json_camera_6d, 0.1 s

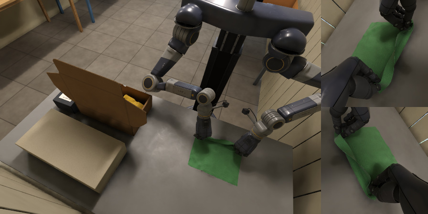R 221 145 939, -5 44 89, 10 89 -44, 0, tips 16 51 122, 21 56 127, 3 45 123, -13 47 122, -28 49 110. L 390 208 901, 10 50 86, 79 -56 23, 0, tips 15 -39 125, 22 -52 126, 2 -46 125, -12 -47 122, -28 -49 109. Base. Camera 1642, 4 -59 -81
{"right": {"position": [0.221, 0.145, 0.939], "rotation": [0.994, -0.066, 0.090, 0.099, 0.894, -0.438], "gripper": 0.000, "thumb": [0.016, 0.051, 0.122], "index": [0.021, 0.056, 0.127], "middle": [0.003, 0.045, 0.123], "ring": [-0.013, 0.047, 0.122], "little": [-0.028, 0.049, 0.110]}, "left": {"position": [0.390, 0.208, 0.901], "rotation": [-0.600, -0.663, 0.447, 0.794, -0.561, 0.234], "gripper": 0.000, "thumb": [0.015, -0.039, 0.125], "index": [0.022, -0.052, 0.126], "middle": [0.002, -0.046, 0.125], "ring": [-0.012, -0.047, 0.122], "little": [-0.028, -0.049, 0.109]}, "base": [0.000, 0.000, 0.000]}

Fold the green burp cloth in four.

{"right": {"position": [0.223, 0.141, 0.943], "rotation": [0.996, -0.053, 0.077, 0.083, 0.886, -0.455], "gripper": 0.000, "thumb": [0.016, 0.042, 0.122], "index": [0.021, 0.056, 0.124], "middle": [0.004, 0.058, 0.124], "ring": [-0.014, 0.064, 0.124], "little": [-0.030, 0.065, 0.111]}, "left": {"position": [0.392, 0.205, 0.905], "rotation": [-0.614, -0.654, 0.441, 0.786, -0.559, 0.264], "gripper": 0.000, "thumb": [0.015, -0.041, 0.122], "index": [0.021, -0.056, 0.125], "middle": [0.004, -0.058, 0.125], "ring": [-0.013, -0.059, 0.122], "little": [-0.029, -0.060, 0.110]}, "base": [0.000, 0.000, 0.000]}
